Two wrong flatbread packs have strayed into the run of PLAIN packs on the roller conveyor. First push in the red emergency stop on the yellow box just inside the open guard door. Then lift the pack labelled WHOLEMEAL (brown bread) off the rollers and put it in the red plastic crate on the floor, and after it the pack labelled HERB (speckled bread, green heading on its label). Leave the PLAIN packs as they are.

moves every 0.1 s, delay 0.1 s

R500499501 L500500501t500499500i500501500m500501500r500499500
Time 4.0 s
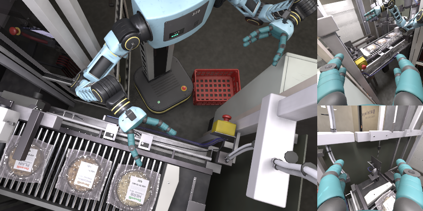C576 R498665259565517426426495433112t519434631i519566631m481566631r481434631e425718323 L595684347432526431437528572112t519566631i519434631m481434631r481566631e622735424

L494500498502498499500t500495500i500505500m500505500r500495500
L484500493504495499500
L476503486507493498500t500495500i500505500m500505500r500495500
R499500502 L473506479509492498500t500495500i500505500m500505500r500495500
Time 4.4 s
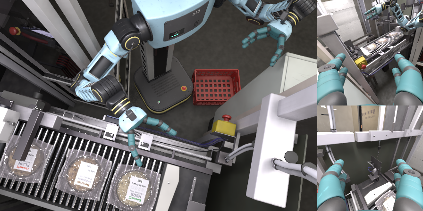C576 R498665259565518426426495433112t519434631i519566631m481566631r481434631e425717323 L592685346434528430435526571107t519562631i519438631m481438631r481562631e623734424

L475511473510491499500t500495500i500505500m500505500r500495500
L479515470509491499500t500495500i500505500m500505500r500495500
L483520470508490500500t500495500i500504500m500504500r500496500
L485523471507490500500t500495500i500504500m500504500r500496500
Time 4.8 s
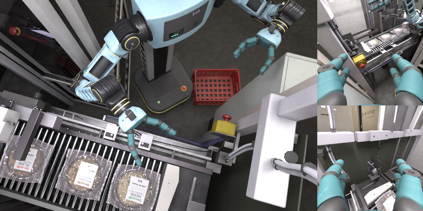C576 R498665259565518426426496433112t519434631i519566631m481566631r481434631e425718323 L585689336442537428429520567095t519556631i519444631m481444631r481556631e627730422

L487526472506490501500t500495500i500504500m500504500r500496500
L489529474505490501500t500495500i500504500m500504500r500496500
L491532476504489502500t500495500i500504500m500504500r500496500
L493534479504489502500t500495500i500504500m500504500r500496500e489514498
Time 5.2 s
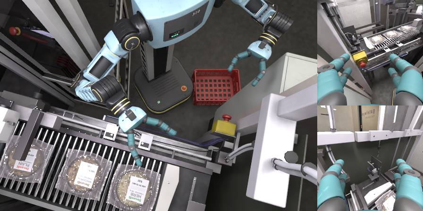C576 R498665259565518426426496433112t519434631i519566631m481566631r481434631e425718323 L581697326450542424422514560085t519550631i519448631m481448631r481552631e628729418

L495536481503489502500t500495500i500504500m500504500r500496500
L496537483502489502500t500495500i500504500m500504500r500496500
L498539485502489503500t500495500i500505500m500505500r500496500
L499540487502489503500t500495500r500495500
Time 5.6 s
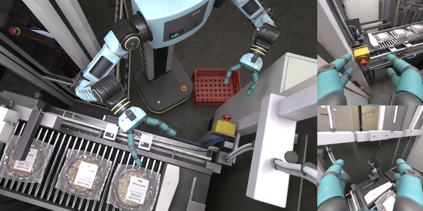C576 R498665259565518426426496433112t519434631i519566631m481566631r481434631e425718323 L579709319458543420414510551075t519544631i519452631m481452631r481548631e624733418

L501541489501489503500t500495500i500505500m500505500r500495500
L502541490501489503500t500495500i500505500m500505500r500495500
L503541491501489503500t500495500i500505500m500505500r500495500
L503541492501489503500t500495500i500505500m500505500r500495500e477518514
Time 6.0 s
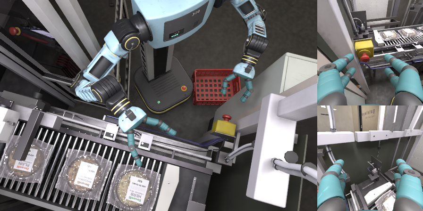C576 R498665259565518426426496433112t519434631i519566631m481566631r481434631e425718323 L580723315466543416409506540064t519538631i519457631m481457631r481543631e619739423

L504541492500489503500t500495500i500505500m500505500r500495500
L503541493500489503500t500495500i500505500m500505500r500495500
L503538494500490503500t500495500i500505500m500505500r500495500
L502532496500491503500t500495500i500505500m500505500r500495500
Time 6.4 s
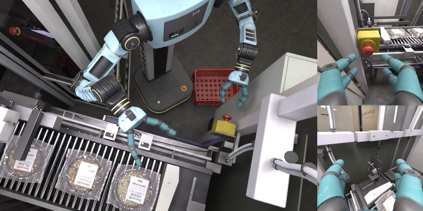C576 R498665259565518426426496433112t519434631i519566631m481566631r481434631e425718323 L581736312475542413404502529053t519532631i519463631m481463631r481537631e612744427

L502523498500493502500t500495500i500505500m500505500r500495500
Lt500495500i500505500m500505500r500495500
L501505500t500495500i500505500m500505500r500495500
Lt500495500i500505500m500505500r500495500
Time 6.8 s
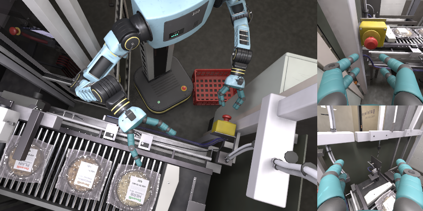C576 R498665259565518426426496433112t519434631i519566631m481566631r481434631e425718323 L582744311480542411402500522042t519526631i519468631m481468631r481532631e606747430

Lt500495500i500505500m500505500r500495500
Lt500495500i500505500m500505500r500495500
Lt500494500i500505500m500505500r500495500
Lt500495500i500506500m500506500r500494500
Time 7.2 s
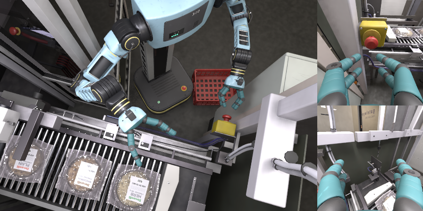C576 R498665259565518426426496433112t519434631i519566631m481566631r481434631e425718323 L582744310481542411402500522031t519520631i519473631m481473631r481527631e606747430

L500499503t500495500i500506500m500506500r500494500
Lt500494500i500506500m500506500r500494500
L501499503t500495500i500506500m500506500r500494500
Lt500494500i500506500m500506500r500494500
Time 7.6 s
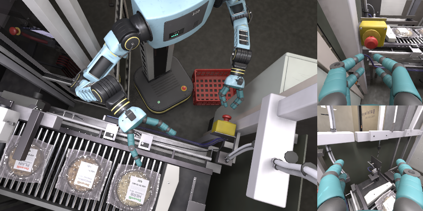C576 R498665259565518426426496433112t519434631i519566631m481566631r481434631e425718323 L582744311481542411402500522018t519513631i519480631m481480631r481520631e606747430

Lt500494500i500506500m500506500r500494500
Lt500494500i500506500m500506500r500494500
Lt500495500i500506500m500506500r500494500
L500499501i500506500m500506500r500494500
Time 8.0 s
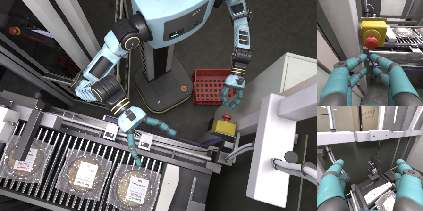C576 R498665259565518426426496433112t519434631i519566631m481566631r481434631e425718323 L582744311481542411402500522004t519507631i519486631m481486631r481514631e606747430

L500499500i500506500m500506500r500494500
L498499496i500506500m500506500r500494500
L497499491i500506500m500506500r500494500
L495498488t500491495i500514493m500513493r500487493
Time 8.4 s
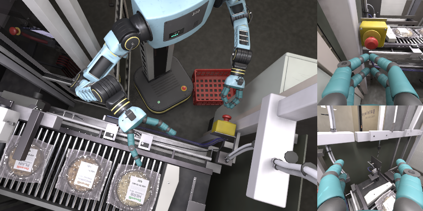C576 R498665259565518426426496433112t519434631i519566631m481566631r481434631e425718323 L582743310481542411402500522000t519505632i519491632m481493631r481507632e606747430

L495498486t500490495i500515492m500514493r500486493
L495498487t500496498i500505497m500504497r500496497
L496498489
L497499490t500498499
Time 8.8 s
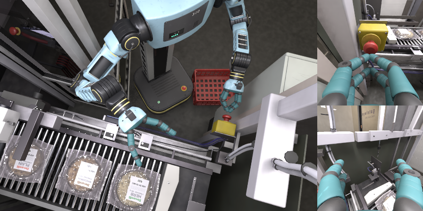C576 R498665259565518426426496433112t519434631i519566631m481566631r481434631e425718323 L580743305481542411402500522000t519504631i519492631m481494631r481506631e605748424

L497499491500500500500
L497499491
L497499491i500505498
L497499488t500485492i500523486m500522487r500478487
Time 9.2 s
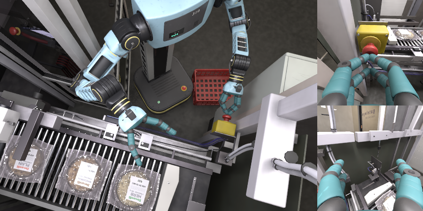C576 R498665260565517426426495433112t519434631i519566631m481566631r481434631e425718323 L579743303481542411402500521000t518504631i519492631m481494630r481506631e604749421

L496500485t500475483i500537471m500536472r500464472
Lt501470478i500542462m500541463r500459463
L495500488t501471478
L497500496
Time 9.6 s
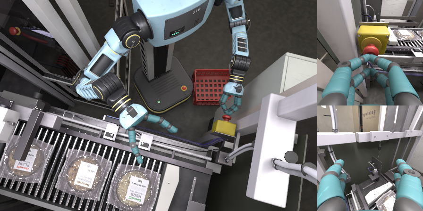C576 R499664261565517426426495433112t519434631i519566631m481566631r481434631e425718323 L579743302481542411402500521000t518503629i519494630m481495630r481505630e603749419

L501501508
R500500499 L499501498t501471479i500541464
hold
R499501498
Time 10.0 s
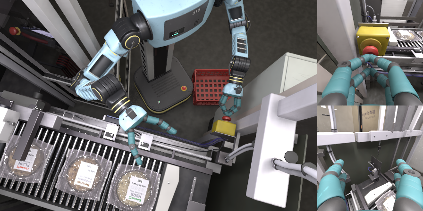C576 R498664260565517426426495433112t519434631i519566631m481566631r481434631e425717323 L579743301481541411402500521000t518503629i519494630m481495630r481504630e603749418

hold
hold
L501501504
L503502510
L505502516
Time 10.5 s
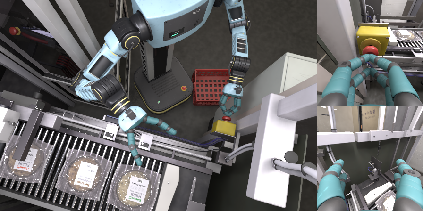C576 R498665259565517426426495433112t519434631i519566631m481566631r481434631e425717323 L579743301481542411402500521000t518503629i519494630m481495630r481504630e603749419

L506501521i500542463
L506500523
L506501522
R500499502 L504502515
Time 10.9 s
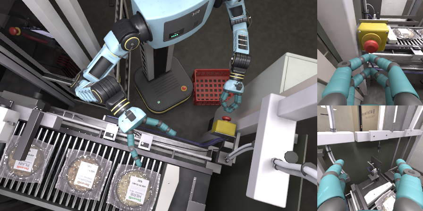C576 R498665259565518426426496433112t519434631i519566631m481566631r481434631e425718323 L581743306481542411402500521000t519502629i519494630m481495630r481504630e605748425

L502501508
Lt500474481i500539467m500537467r500463467
Lt500479486i500533475m500531475r500469475
Lt500485490i500525483m500524483r500476483
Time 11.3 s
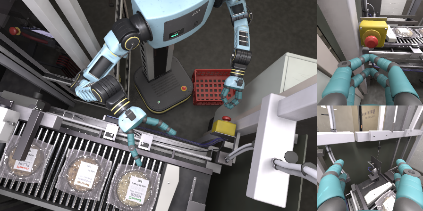C576 R498665259565518426426496433112t519434631i519566631m481566631r481434631e425718323 L582744310481542411402500522000t518503629i519494630m481495630r481505630e606747429

Lt500491494i500517490m500515490r500485490
R500498503501499498500t500512500i500488500m500488500r500512500 L500499503501500503500t500498498i500507496m500505496r500495496
R498497503504496496500 L498498506502501507500t500501500i500501499m500499499r500501499
R496496503507492492500t500511500i500489500m500489500r500511500 L496498509504502513500t500501501i500500499m500499500
R494495503509489489500t500510499i500490499m500490499r500510499 L494497512505503518500
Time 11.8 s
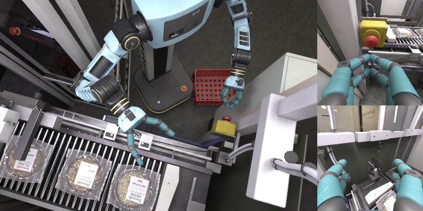C576 R498665259566518427427498432099t519443632i519558632m481558632r481442632e425718323 L581744310479542412402497522000t518505629i519493630m481494629r481506629e607747429

R493494504511487487500t500511500i500490500m500490500r500510500 L493497514506503521500t500503501i500498501m500496502r500504502
R492494505512486485500t500510500i500489500m500489500r500511500 L492497515506503522500i500497502m500497502
R491494505512486485500t500504500 L492497515506503523500m500498502r500502502
R491494505513486485500t500516499i500475498m500475498r500525498 L492496515506503524500t500500501i500500501m500501501r500500501e498499510
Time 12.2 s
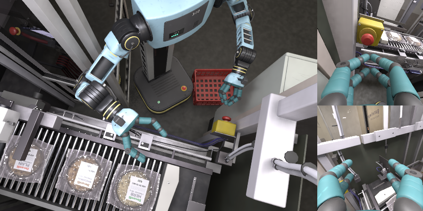C576 R496663260578516439437516424076t519455631i519547631m481547631r481453631e427720322 L579743314467542415406475524001t518508631i519491630m481491631r481509630e608746432

R490495504513486485500t500504500i500495500m500495500r500505500 L493496515507503524500t500499500i500503500m500503500r500498500
R490496504513485485500t500517498i500476496m500476496r500524496 L492495515507503524500t500498500i500504500m500504500r500497500
R489496505512485485500t500493500i500510500m500510500r500491500 L493495515507503524500t500496497i500508496m500509496r500492496
R489496505512485485500t500493500i500510500m500510500r500490500 L493495515507502524500t500483490i500525483m500526483r500474484
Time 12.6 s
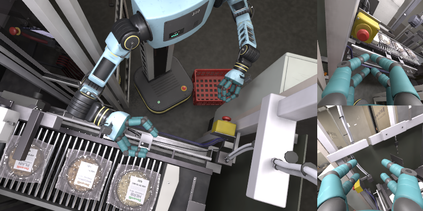C576 R493662262589509455455537419051t519465631i519532631m481532631r481468631e431723321 L576742319454538420417449524000t518508631i519491631m481492631r481509631e608745436

R489497505512486485500 L493495515507502523500t500474481i500538468m500538467r500462468
R489497505512486485500 L494494515507503523500t500479486i500531476m500532475r500468476
R488498504513486485500 L494494515508503523500t500486492i500523485m500523484r500476484
R487497504513485485500 L496494514508503524500t500493496i500514491m500514491r500485491
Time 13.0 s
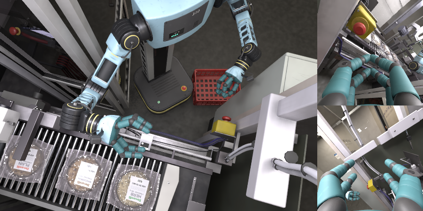C576 R489660263596499471476554420066t519458631i519541631m481541631r481459631e434726320 L573740323443530424434427520000t518504628i519495629m481496629r481505629e606745439

R487498504513485485500 L496495514508503524500t500499499i500504497m500505497r500495497
R486498505512486485500 L497494514507503523500t500503501i500498500m500499500r500501500
R486498505512486485500 L497494514507504523500i500498500m500499500r500502500
R486498505512486485500 L498494514507504523500
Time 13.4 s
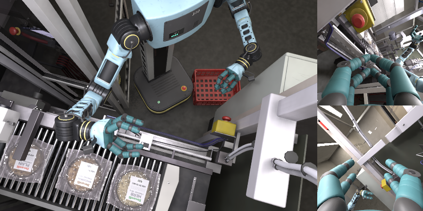C576 R485660264598485486500568427068t519458631i519542631m481542631r481458631e437728319 L572738328434520428457411515000t518506629i519494629m481494630r481507629e604746442

R486498505513486485500 L499494513508504524500t500496498i500507496m500508495r500492495e487505504
R485499504513486484500 L501494513508504524500t500483490i500525483m500525482r500475482
R484499504514486484500 L501494513507504524500t501474481i500537468m500536467r500463467
R483499504514486484500 L502494512507504523500t501479486i500530476m500530475r500469475
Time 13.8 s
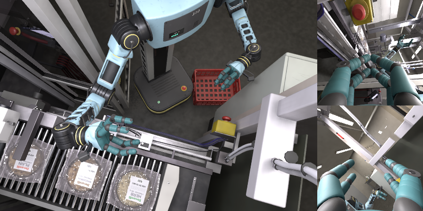C576 R480659266595469498523576439068t519458631i519542631m481542631r481458631e441730319 L571736332427507432483402508000t518506628i519495628m481495628r481506628e600747444

R483498504513487485500 L502494512507503523500t500486491i500522484m500522483r500477484
R483498504513487485500 L502493511507504523500t500492496i500514491m500514491r500486491
R483498504513487485500 L503494511507504523500t500499499i500505497m500505497r500495497
R483498503514487485500 L503494511507504524500t500505502i500495502m500495502r500505502
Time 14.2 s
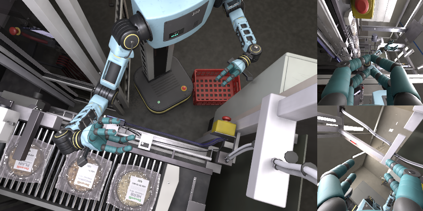C576 R474658267588453506545578457068t519458631i519542631m481542631r481458631e444733320 L571734336425493435509400500000t518505627i519495627m481495627r481505627e596748446

R482498503514487485500 L504494510507503524500t500505502i500495502
R482498503515487484500 L505494510507503524500
R481498503515487484500 L505494510507504523500t500495498i500506497m500507497r500493497
R481498502515488484500 L505494509507504523500t500482490i500525484m500526483r500474484
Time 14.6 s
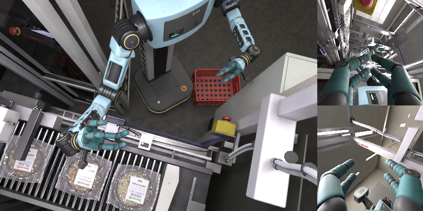C576 R468658267577437509563574477068t519458631i519542631m481542631r481458631e447736321 L573731339426478437535407491003t518510629i519491629m481491629r481509629e593749447

R481498502514488485500 L505494509508504523500t500472481i500538468m500538467r500462468
R480498501514488485500 L506494508508503523500t500476484i500533472m500534471r500466471
R480498501515488485500 L506494508508503523500t500483489i500525481m500526480r500474480
R480498501515489484500 L507494507508503524500t500489494i500518489m500519488r500482488
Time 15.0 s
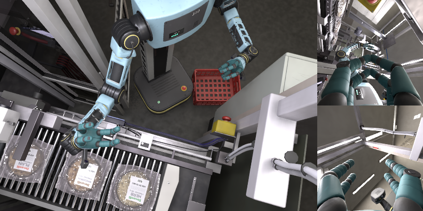C576 R461657267564424507577564499068t519458631i519542631m481542631r481458631e450739324 L574729341431465437558421481000t518505627i519496626m481496627r481505627e589749449

R480498500515489484500 L507494507508503524500t500495498i500509495m500510494r500490494
R479499499515489484500 L507495506508503524500t500501501i500500501m500501499r500499499
R479498499515489485500 L507495505508503523500t500505503i500494503m500495502r500505502
R478499498516489485500 L507495505508503523500t500505502
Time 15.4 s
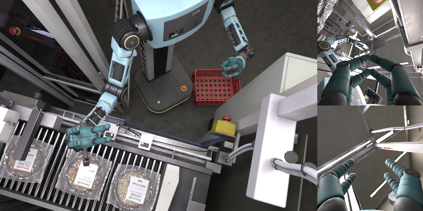C576 R454656266549413500585548519068t519458631i519542631m481542631r481458631e453742327 L577727343440453435576441472000t518507628i519495627m481495627r481506627e586749451

R478499497516490484500 L507495504508503523500t500503501
R478499496516490484500 L507496504508503523500t500489494i500515491m500516491r500484491
R478500495516491484500 L507496503508503523500t500476485i500532476m500532476r500468476
R479500494516491484500 L508497502509502523500t500471480i500538466m500537466r500463466
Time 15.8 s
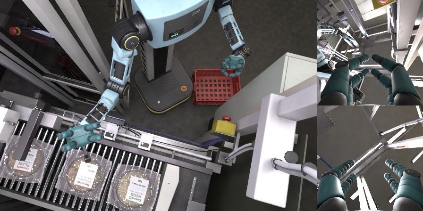C576 R446656265534407488589528537068t519458631i519542631m481542631r481458631e454746332 L579725344451445432587465465001t518509629i519492628m481493628r481508628e582748454

R479501493516491483500 L507497501509502523500t500479487i500529477m500529476r500471476
R478502492516492483500 L507498500509502523500t500486492i500521485m500522485r500478485
R477503490516493483500 L508498500509502523500t500492496i500513492m500513492r500486492
R477504489517495483500 L508499499510502523500t500498500i500504498m500505498r500495498
